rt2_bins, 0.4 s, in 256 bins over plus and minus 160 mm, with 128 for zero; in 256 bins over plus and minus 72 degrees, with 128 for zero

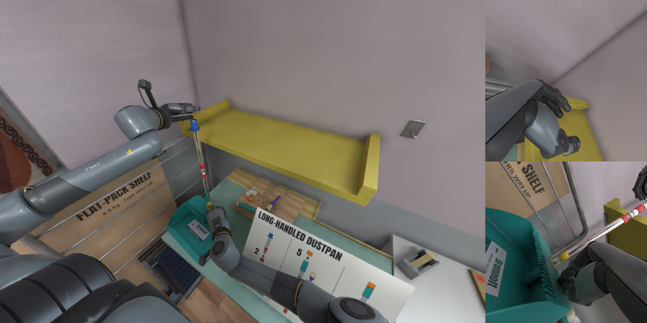R 450 339 918, 60 25 -76, 40 73 56, 0, tips 13 46 120, 24 52 125, 6 54 126, -13 47 121. L 555 483 1334, 91 -40 -14, -36 -90 26, 43, tips 17 -17 123, 26 -77 124, 6 -77 124, -15 -76 121. Head 29 38. Camera 123 39 1556, 69 38 -61, 48 -88 0

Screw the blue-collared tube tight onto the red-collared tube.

0 128 128 128 128 128 128 255 128 128 128 128 128 128 128 128 128 128 128 128 129 116 153 120 160 149 139 128 128 128 128 128 128 128 128 128 128 128 128 128 128
